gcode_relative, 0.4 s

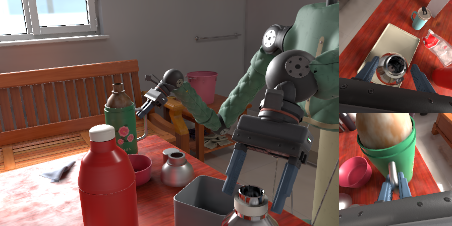R 734 -299 167, 78 7 -62, 9 -100 0, 13. L 815 600 296, 54 27 -80, 44 -90 0, 73. Base. Camera 1090 975 573, -34 -89 -29, -93 37 -4

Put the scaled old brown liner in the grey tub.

T1 G91 G1 X0.0 Y0.0 Z0.0 A0.0 B0.0 C0.0 S0.0
T2 G91 G1 X-2.7 Y-4.7 Z19.5
